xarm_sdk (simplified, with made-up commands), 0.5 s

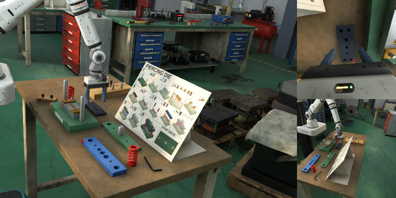R 531 -82 51, 0 0 -100, -99 -10 0, 74. Base. Camera 40 -1427 652, 47 80 -37, 88 -46 11
arm.set_servo_cartesian([530.7, -81.6, 50.6, -180.0, -0.2, -84.0])
arm.set_gripper_position(572)
base.move(0.0, 0.0, 0.0)

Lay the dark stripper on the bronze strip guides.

arm.set_servo_cartesian([529.9, -81.9, 42.0, -179.7, -0.1, -84.0])
base.move(-0.1, 0.0, 0.0)
